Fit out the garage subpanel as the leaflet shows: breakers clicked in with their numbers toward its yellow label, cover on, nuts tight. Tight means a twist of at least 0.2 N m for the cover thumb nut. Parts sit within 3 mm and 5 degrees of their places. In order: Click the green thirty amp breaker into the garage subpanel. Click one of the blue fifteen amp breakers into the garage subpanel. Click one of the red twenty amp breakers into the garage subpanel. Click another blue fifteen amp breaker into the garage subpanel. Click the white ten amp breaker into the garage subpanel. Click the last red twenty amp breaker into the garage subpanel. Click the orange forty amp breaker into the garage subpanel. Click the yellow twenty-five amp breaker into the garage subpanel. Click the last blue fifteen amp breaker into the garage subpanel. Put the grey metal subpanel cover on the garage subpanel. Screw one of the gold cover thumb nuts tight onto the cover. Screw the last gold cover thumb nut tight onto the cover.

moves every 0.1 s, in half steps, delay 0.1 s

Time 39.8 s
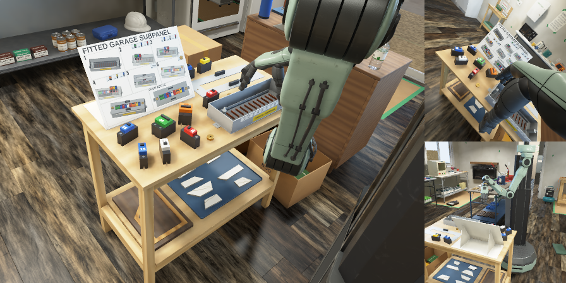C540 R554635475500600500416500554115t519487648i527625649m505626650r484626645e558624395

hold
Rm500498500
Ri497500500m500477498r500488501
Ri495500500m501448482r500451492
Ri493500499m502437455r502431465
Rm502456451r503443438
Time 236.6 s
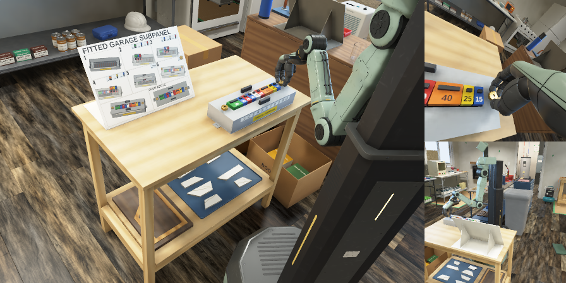C540 R596677574499600500476500597013t513540647i532573649m507572649r486552567e622666474

hold
Rt512522493i497489497m500490496
Rt502505499i499497499m500498499
Rt499500500i500501500m500501500
Rt500500499
R500500500t501500500i500501500
Rt501500500i500501500m500501500
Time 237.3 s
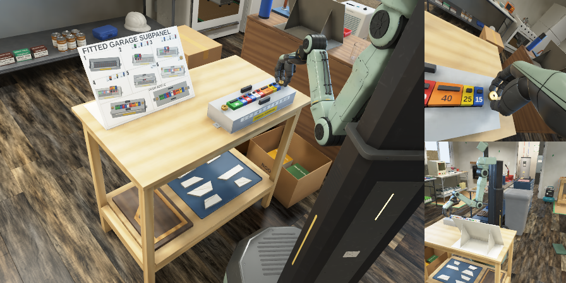C540 R596677574500600500476500597018t512538647i532575650m506574649r486552567e622666474

Rt501497500i500503500m500503500
Rt504495501i499506500m501506500r500498504
Rt506494501i499505500r500497507
Rt505497501i499502500r500497508
Ri499499500m501501500r500499507
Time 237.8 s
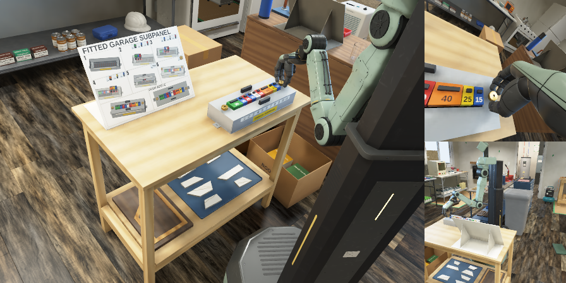C540 R596677574500600500476500597029t517532648i532581650m507580649r486549573e622666474

Rr500500505
Rr500500503
Rt501500500
hold
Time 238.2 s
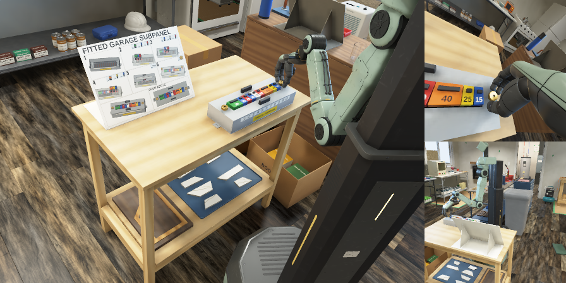C540 R596677574500600500476500597029t519532648i531580650m508580649r486549579e622666474

R500498500t501497500i500504500m500504500
R500496500t500493500i500507500m500507500
R501488502t500491500i500510500m500510500
R501476502t500489500i500510500m500510500
R501462502503500501500t500489500i500510500m500510500
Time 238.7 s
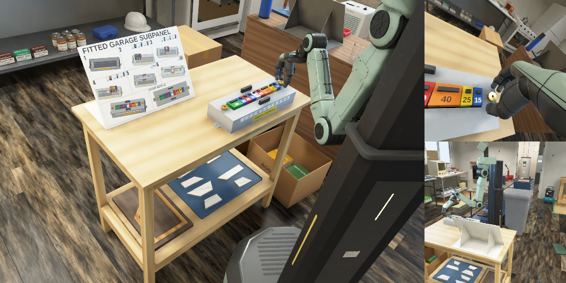C540 R596675574500600500476500597046t519524648i531589650m508589649r486549579e622666475

R499440503508500502500t500489500i500510500m500510500
R498422504519500504500t500489500i500511500m500511500
R498412508534500508500t500489500i500511500m500511500
R498410511547500512500t500489500i500511500m500511500
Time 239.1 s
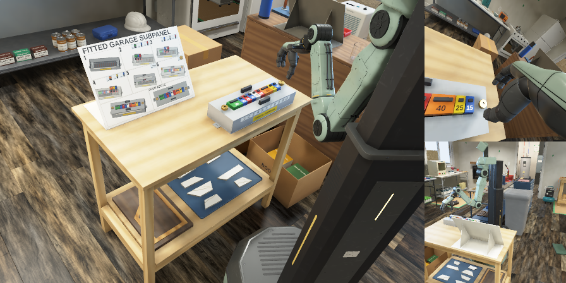C540 R596661576497599512476488596074t519510649i531603650m508603650r486549579e621665478

R496420512552500513500t500489500i500510500m500511500
R496432515555500513500t500489500i500510500m500511500
R496442515552500513500t500489500i500510500m500510500
R496448512550500512500t500490499i500509500m500510500
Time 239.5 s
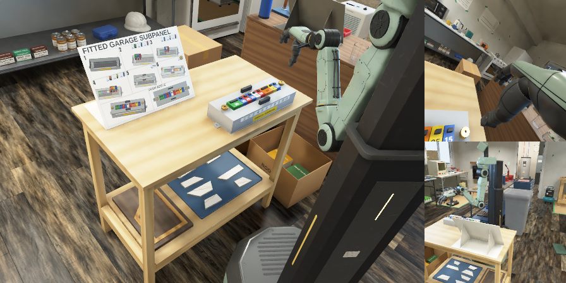C540 R595643580488587549479450584103t519495649i531617650m508617650r486549579e623667468

R496454512547500512500
R498460511541500511500i500503499
R500470510532500507500i500501500
R498482508523500506500
